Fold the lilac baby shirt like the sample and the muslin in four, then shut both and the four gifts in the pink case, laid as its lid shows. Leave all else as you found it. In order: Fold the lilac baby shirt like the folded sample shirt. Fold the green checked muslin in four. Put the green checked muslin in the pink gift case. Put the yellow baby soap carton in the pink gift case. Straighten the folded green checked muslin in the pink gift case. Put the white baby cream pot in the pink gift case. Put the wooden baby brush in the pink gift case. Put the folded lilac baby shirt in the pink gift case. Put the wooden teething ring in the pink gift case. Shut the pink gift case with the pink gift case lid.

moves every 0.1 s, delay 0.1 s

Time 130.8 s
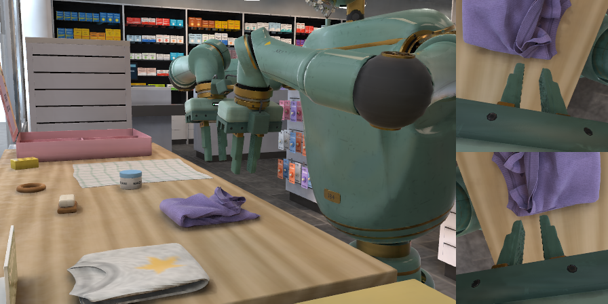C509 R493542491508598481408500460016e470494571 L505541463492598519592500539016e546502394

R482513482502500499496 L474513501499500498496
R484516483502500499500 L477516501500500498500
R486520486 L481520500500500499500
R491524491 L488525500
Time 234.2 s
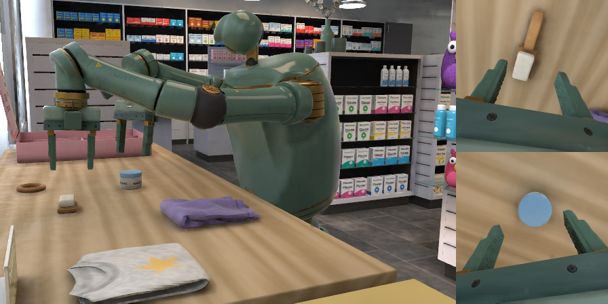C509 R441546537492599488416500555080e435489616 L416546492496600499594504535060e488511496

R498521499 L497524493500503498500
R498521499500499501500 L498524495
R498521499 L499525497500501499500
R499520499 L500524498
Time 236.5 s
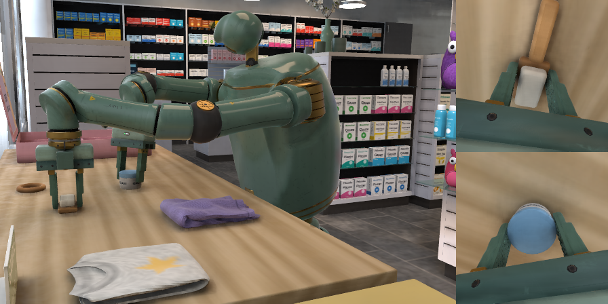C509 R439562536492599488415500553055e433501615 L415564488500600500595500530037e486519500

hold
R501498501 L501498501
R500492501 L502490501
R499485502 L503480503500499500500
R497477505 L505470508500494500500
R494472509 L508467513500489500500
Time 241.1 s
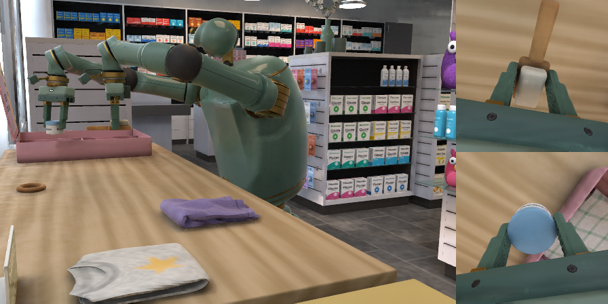C509 R359536625494599486408500540055e402496695 L416532593500600500474500597037e468486549

B499428500
B499429500
B500431500
B500433500
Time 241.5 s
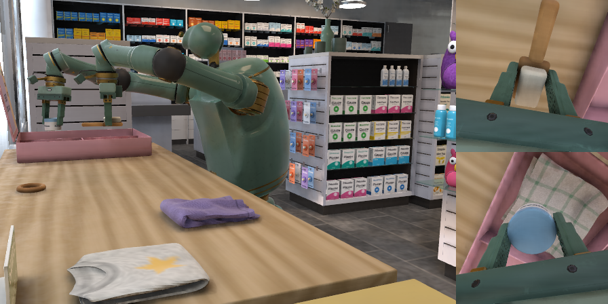C509 R349536649494599486408500540055e393496716 L405533617500600500474500597037e460487570

B499436500
B499441499
B500445500
B500451500
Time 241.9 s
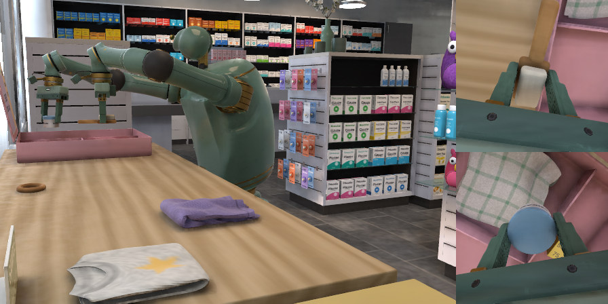C509 R339536674494599486408500540055e383496740 L395533642500600500474500597037e449487595

B499459500
B499466500
B500474500
B500482500
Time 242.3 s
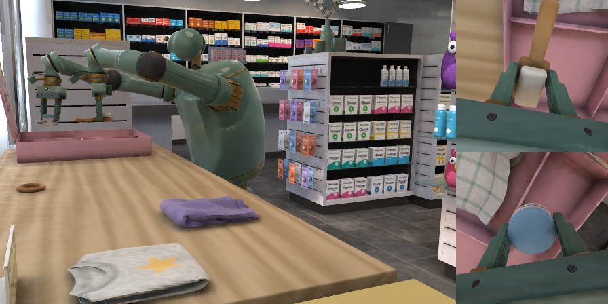C509 R331536691494599486408500540055e375496757 L388533659500600500474500597037e442487611

B500490500
hold
hold
hold
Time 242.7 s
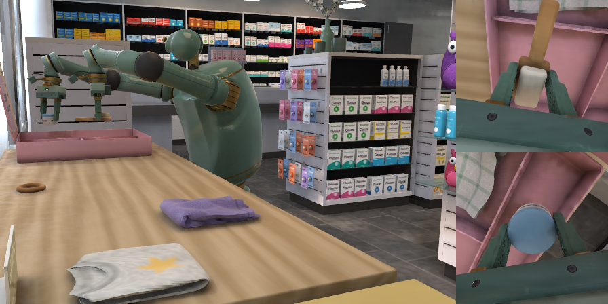C509 R329536695494599486408500540055e373496761 L386533663500600500474500597037e440487616

hold
R499501500
R497503498500501500500
R494506497
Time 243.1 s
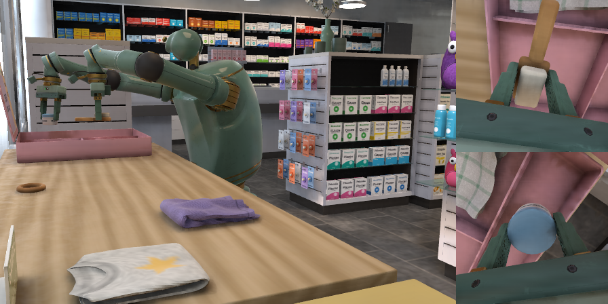C509 R329537695494599486408500540055e373496761 L385533663500600500474500597037e440487616

R491508497500502500500
R489511496500502501500
R488514495500503501500
R491517496
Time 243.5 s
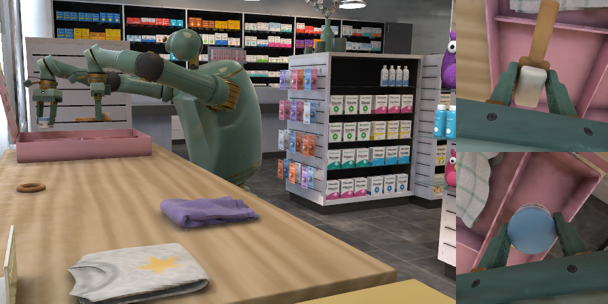C509 R325541693494599487409500542055e374499755 L386533663500600500474500597037e440487616

R494518497
R497519498
R498519499
R499521499
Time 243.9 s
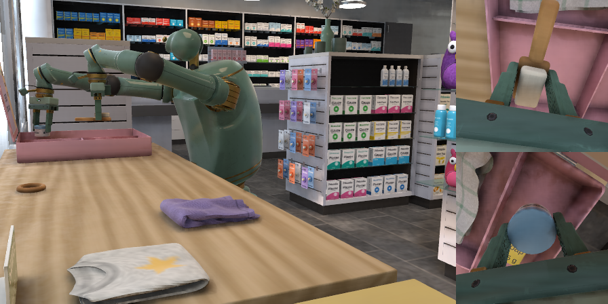C509 R322548692493599487410500544055e374503753 L385533663500600500474500597037e440487616

R499520500
R500517499
R499514500
R500510499
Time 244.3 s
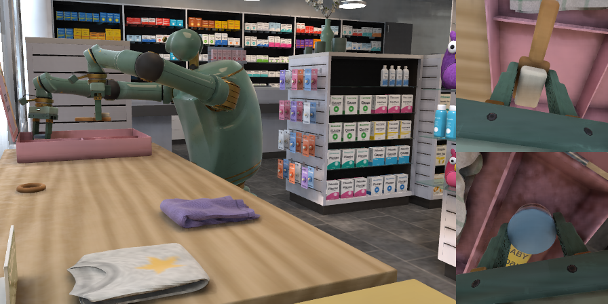C509 R322557691493599486410500544055e374507753 L385533663500600500474500597037e440487616

R500507500
hold
hold
R501500500500500500510
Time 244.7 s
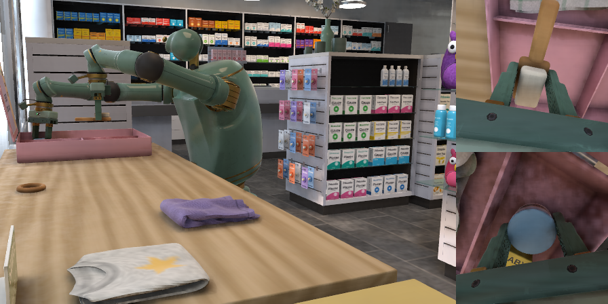C509 R322560691493599486410500544055e374509752 L386533663500600500474500597037e440487616

R501500500500500500507
hold
hold
R500498501
R501491501
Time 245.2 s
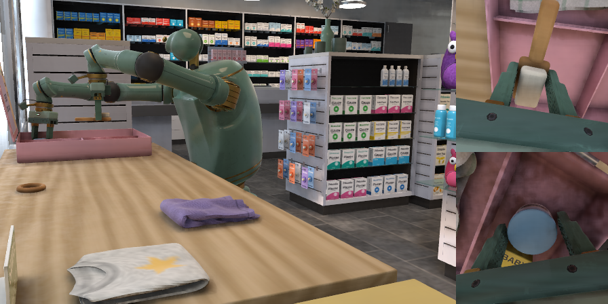C509 R322561691493599486410500544065e374509752 L386533663500600500474500597037e440487616

R502481502
R504470503
R504464504
R504467503
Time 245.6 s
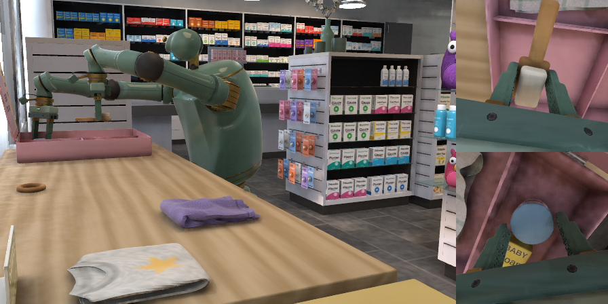C509 R322552692493599486410500544062e374504754 L386533663500600500474500597037e440487616

R503475502
R502486502
hold
hold
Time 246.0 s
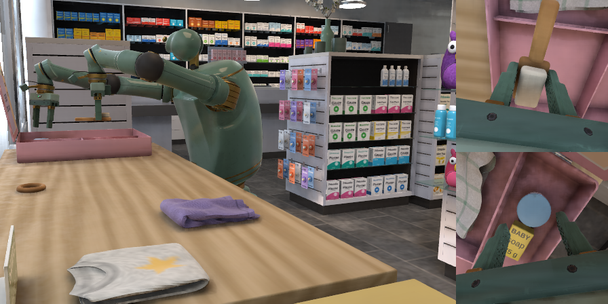C509 R323543693493599486410500544062e374501754 L386533663500600500474500597037e440487616

hold
R501494505499502500500 L498500508500499500500
R501487511499505501500e498491517 L495501517
R501480520498507501500e497487527 L492503528500498500500
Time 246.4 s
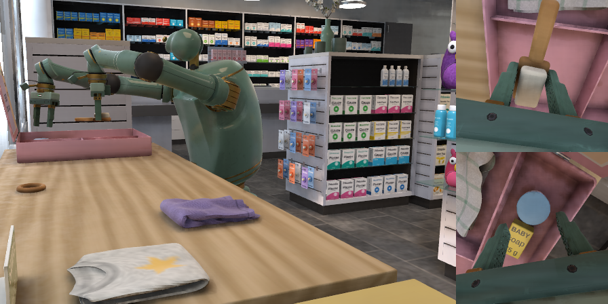C509 R323542694493599486411500546062e374501755 L385533665500600500474500596037e439486616

R502477525497509501496 L490504535500497501500
R502478530497511501500 L488504539500497501500
R500481533497513502497 L488504540500497500500
R498487536498514502500 L488504539500497500500
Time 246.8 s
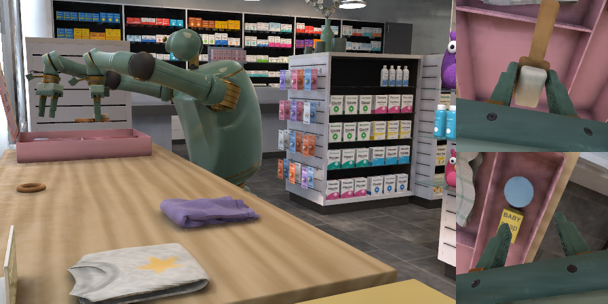C509 R323533705488598484418500558055e373496769 L380535679500600500470500595037e433486627

R497491537498515502496 L488504538500497501500
R497494537498515502500 L488504539500497501500
R497496537498515502496 L488504539500497501500
R496497537498515502500 L488504539500497501500
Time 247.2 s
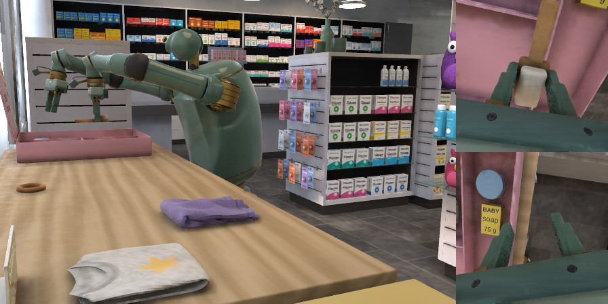C509 R322530720481597484433499574046e374494785 L375537696501600499466501594037e426486642

R496497536498515502500 L488504537500497501500
R497497529498512502500 L490504531
R498497521499509501500 L493503522500498501500
R499498511 L497501511
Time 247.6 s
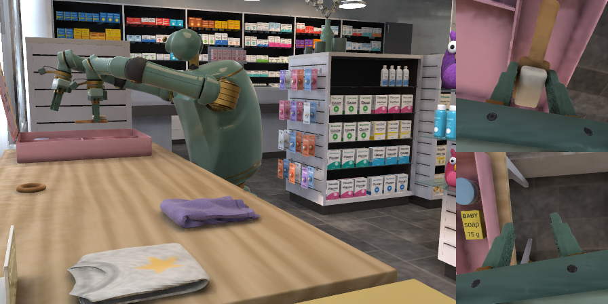C509 R320529734474596485450500586047e377494798 L370539711500600499462501592037e423489661

R501499504500501500500
R501499500 L500499500
hold
hold
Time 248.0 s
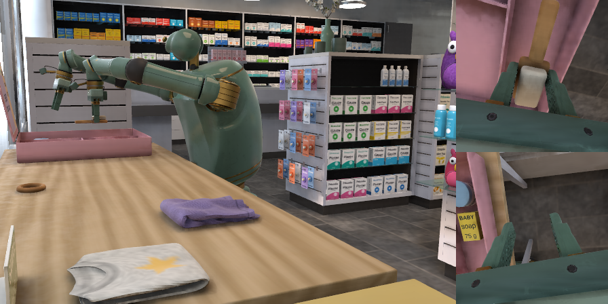C509 R320529735474596485451500587047e377494799 L370539712500600499461500592037e423489662

L500502500
L499506500
L498510501
L498513502
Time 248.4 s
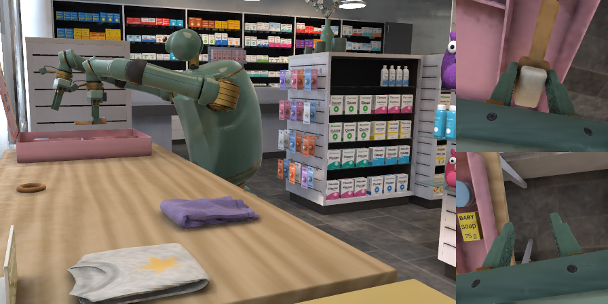C509 R320529735474596485451500587047e377494799 L369541712500600499461501592037e422490663

L498517502500501500500
L498521501
L499522500
L500523500
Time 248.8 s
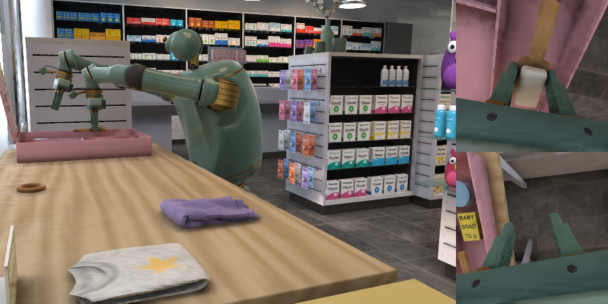C509 R319529735474596485451500587047e377494799 L368550712500600499462501593037e421496663

L501523500
L501522500
L501519500
L501516500
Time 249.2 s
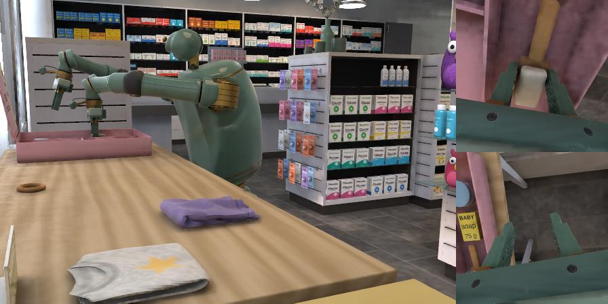C509 R320529735474596485451500587047e377494799 L368559712500600499462501593037e420500662

L500512500
L500508500
L501504500
hold
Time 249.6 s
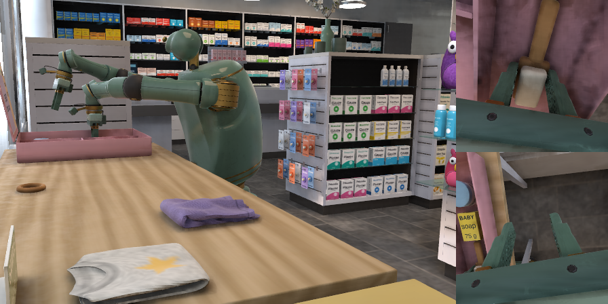C509 R320529735474596485451500587047e377494799 L368563712500600499462501593037e420503662

hold
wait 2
L500501500500500500510
hold
hold
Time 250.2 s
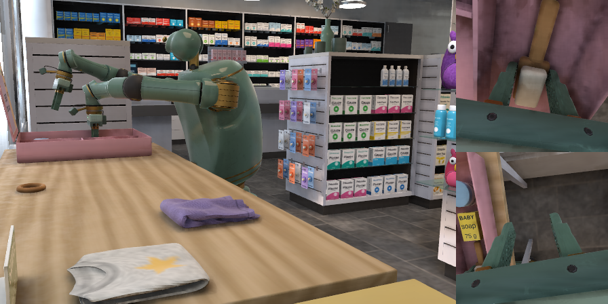C509 R320529735474596485451500587047e377494799 L368564712500600500462500593047e420504662

hold
L501497501
L501491501
L501482500
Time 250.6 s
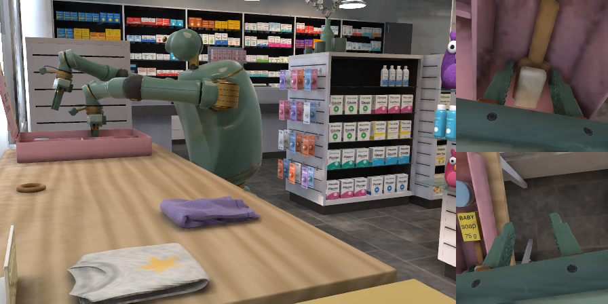C509 R320529735474596485451500587047e377494799 L368563712500600500462500593047e420504662

L501472499
L501464500
L501460500
L501462501
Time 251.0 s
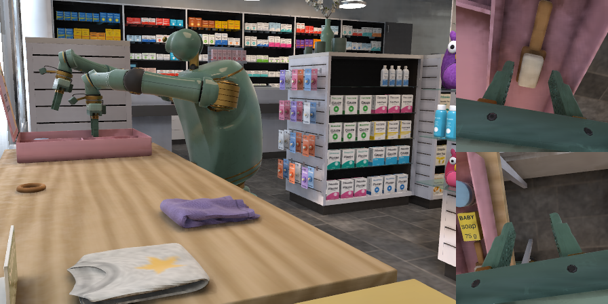C509 R320529735474596485451500587047e377494799 L368551712500600500462500593047e421498662

L501469501
L500477500
L501487500
hold
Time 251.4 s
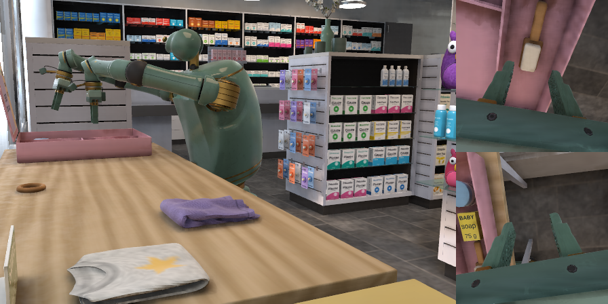C509 R320529735474596485451500587047e377494799 L368539712500600500462500593047e422490665

L501499500
hold
L501499498
R501499496 L505496490500503500500
R501499491500500500497 L509491480500507500503
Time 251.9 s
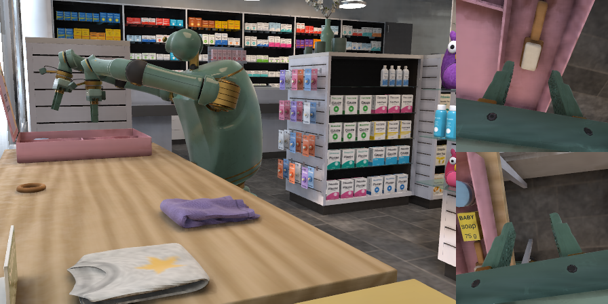C509 R320529735474596485451500587047e377494799 L369538711500600499464501593047e422490662

R503500485 L515486468500512500500
R505500482500499500500 L519483458500516500500
R507500481 L522485453500518500500
R507500480500499500500 L523489451500518499504
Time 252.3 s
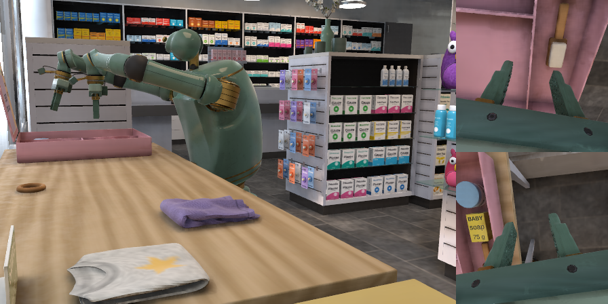C509 R321529729475596485450500586044e376494795 L374533697499600500480500598050e424487649

R507500480500499500500 L524494451500519499500
R507500480500498500497 L524497450500520499500
R507500481 L524498451500520499500
R507500481 L524498451499520499504
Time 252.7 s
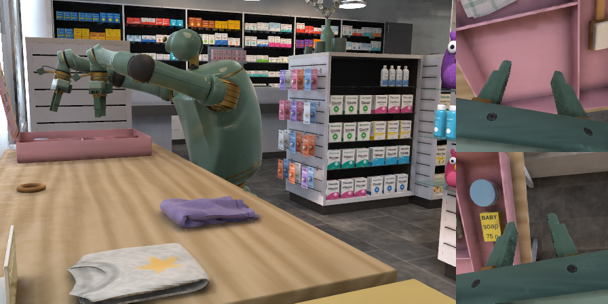C509 R324530719475596485448500585041e375493789 L385531674499600501512500599054e435488622

R507500480499499501500 L524498451499520499500e525513461
R508500480499498501500 L524499450499520499500
R508501480500498500500 L524499450499520499500
R507500481 L524498451499520499504
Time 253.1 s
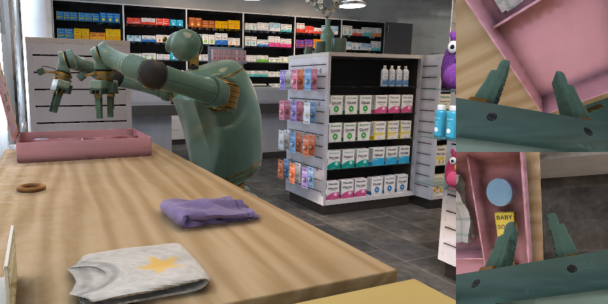C509 R327530712475595484447500585041e374493785 L394530656499600500536500593058e443492610

R507500481500499500500 L524498451500520499500
R507500481500498500497 L524498450499520499503
R507501481 L524498451499520499500
R507500481500499500500 L524499451499520499500e540502479
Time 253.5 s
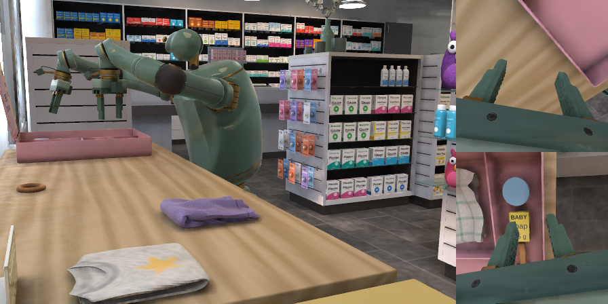C509 R329531704476596484445500583038e373492779 L403530636499600500561501579065e458496597

R507500481500499500500 L523499451500519499500e540500482
R508500481 L523498451500519500504e540498485
R508501480499498500500e501497486 L524498451499520500500e539499488
R507500481 L523498453499519500500e535500491
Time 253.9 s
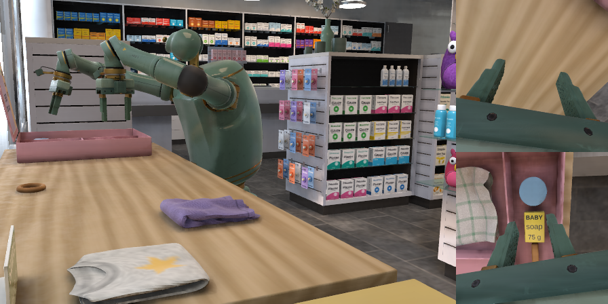C509 R332531695476596483443500582038e374491770 L414529613500600500583500556069e479497588

R506499485500499501500 L520498462499516500500e527501494
R504501489 L514499473499511499500e517500497
R502500494500499500500 L507499485499506499500
hold
